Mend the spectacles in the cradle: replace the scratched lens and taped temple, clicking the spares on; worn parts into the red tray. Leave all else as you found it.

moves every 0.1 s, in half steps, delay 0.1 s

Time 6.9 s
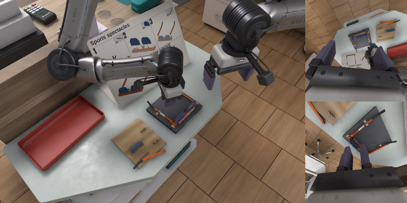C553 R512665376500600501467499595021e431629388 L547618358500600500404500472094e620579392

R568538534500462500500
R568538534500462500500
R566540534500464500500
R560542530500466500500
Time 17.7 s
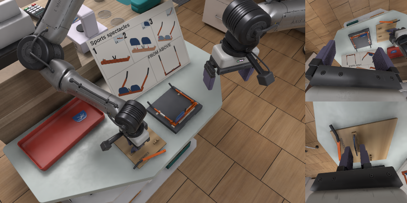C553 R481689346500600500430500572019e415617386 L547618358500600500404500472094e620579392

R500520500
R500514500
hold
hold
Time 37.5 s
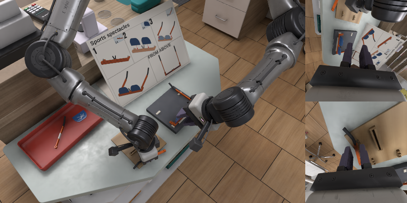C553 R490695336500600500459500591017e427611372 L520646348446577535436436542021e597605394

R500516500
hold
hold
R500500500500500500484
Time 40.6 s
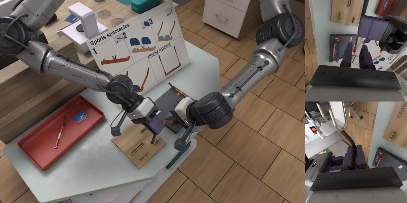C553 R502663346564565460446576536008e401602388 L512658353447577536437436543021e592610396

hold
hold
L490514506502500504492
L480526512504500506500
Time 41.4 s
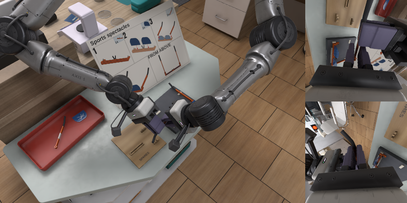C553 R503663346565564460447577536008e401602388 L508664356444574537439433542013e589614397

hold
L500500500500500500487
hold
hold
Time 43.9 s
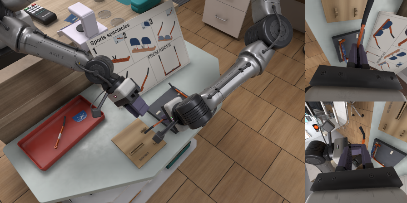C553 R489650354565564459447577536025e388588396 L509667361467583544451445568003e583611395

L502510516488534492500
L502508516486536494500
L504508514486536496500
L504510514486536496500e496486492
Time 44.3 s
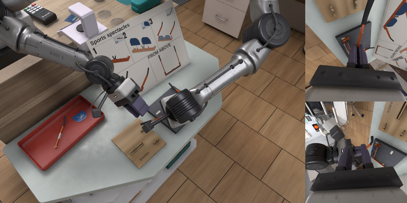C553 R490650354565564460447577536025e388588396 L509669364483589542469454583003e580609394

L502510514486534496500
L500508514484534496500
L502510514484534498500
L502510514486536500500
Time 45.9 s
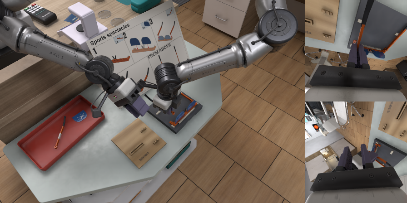C553 R490650354565564459447577536025e388588396 L509677375501600504561496579003e584605391

L498536512496518506500
L498554512
L498556508500500500500
L500546504
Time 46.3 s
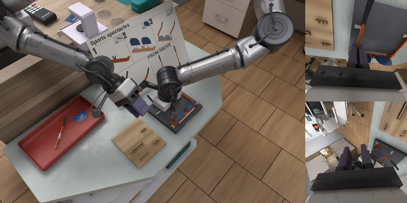C553 R490650354565564460447577536025e388588396 L509686377498600502569500572003e584608393

L502528498
L502514498
hold
hold
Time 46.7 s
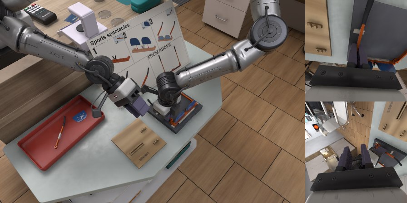C553 R490650354565564460447577536025e388588396 L509691377498600501569500573003e582612396

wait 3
L500502500
L500504500
L498504500
L498504500
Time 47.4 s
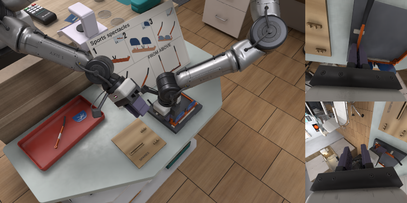C553 R490650354565564460447577536025e388588396 L509692377498600501569500573003e582612396

hold
L500504500
L502504500
L500504500
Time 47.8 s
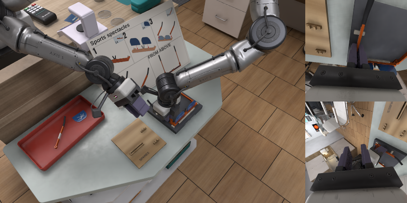C553 R490650354565564460447577536025e388588396 L509692377499600501569500573003e582612396

L500502500
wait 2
L500502500
L500504500500500500510
hold
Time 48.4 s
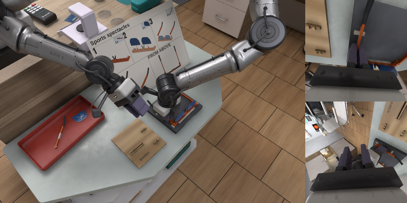C553 R490650354565564460447577536025e388588396 L509693377499600501569500573003e581612396

hold
hold
hold
hold
L502488498502500500500
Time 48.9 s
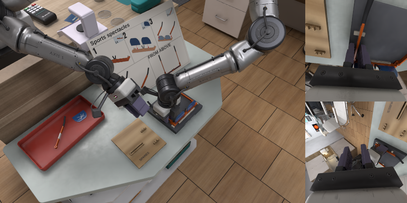C553 R490650354565564460447577536025e388588396 L509693377499600501569500573013e581613396

L506478494504500502500
L512480488502500504500
L514490488502500504500
L508496492
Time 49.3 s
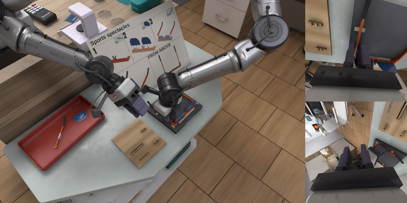C553 R490650354565564459447577536025e388588396 L510690376497600503569500573013e584611395

hold
hold
L500500500500500500487
hold
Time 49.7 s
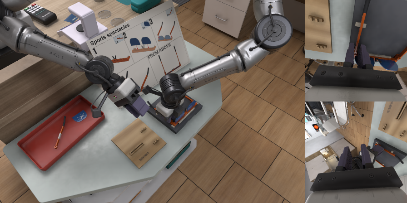C553 R490650354565564460447577536025e388588396 L511690375496600503569500573013e585611395

hold
hold
hold
hold
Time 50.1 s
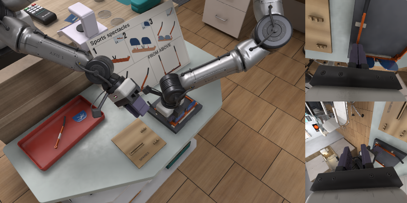C553 R490650354565564460447577536025e388588396 L511690375496600503569500573000e585611395

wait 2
L500506502
L502514504
L504518504
L504518504
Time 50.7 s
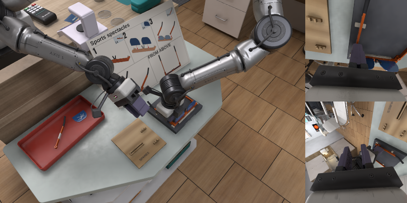C553 R490650354565564460447577536025e388588396 L511691375496600504569500573000e584612396

L504520506
L504520506
hold
hold
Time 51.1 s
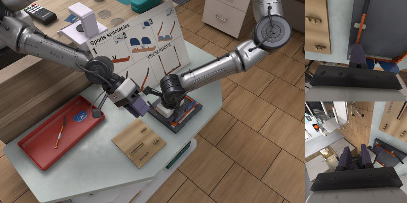C553 R490650354565564459447577536025e388588396 L511691375496600503569501573000e585612396

L502480504502502498540
L506458506500504498540
L506426500498506498540
L512408494498506498540
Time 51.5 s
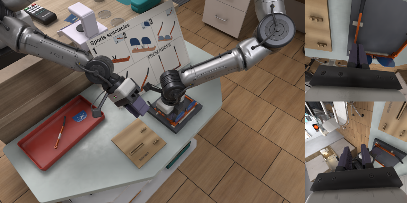C553 R490650354565564460447577536025e388588396 L512686376497600502570500571007e586610395

L524402478498508498540
L540414468498508496540
L544436468498506496540
L534458476498504498537
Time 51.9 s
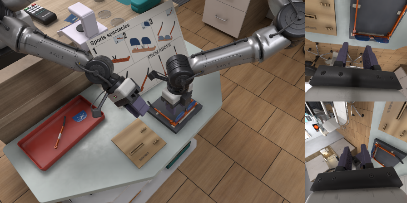C553 R490650354565564460447577536025e388588396 L518667371500600500574500567043e593599390

L518480486
hold
hold
hold
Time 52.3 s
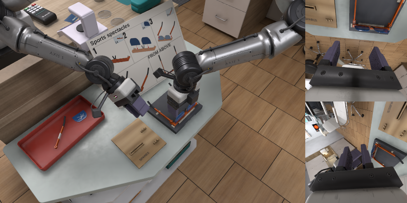C553 R490650354565564460447577536025e388588396 L522663368500600500575500567075e598595389

hold
hold
hold
hold
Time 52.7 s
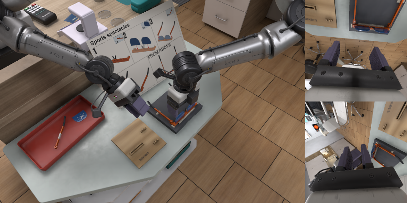C553 R490650354565564460447577536025e388588396 L521663368500600500575500567075e598595389

hold
hold
hold
hold
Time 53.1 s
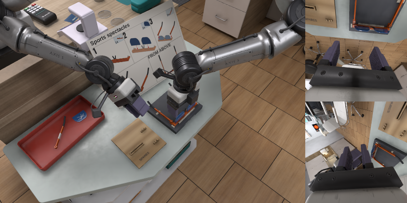C553 R490650354565564460447577536025e388588396 L521663368500600500575500567075e598595389

done
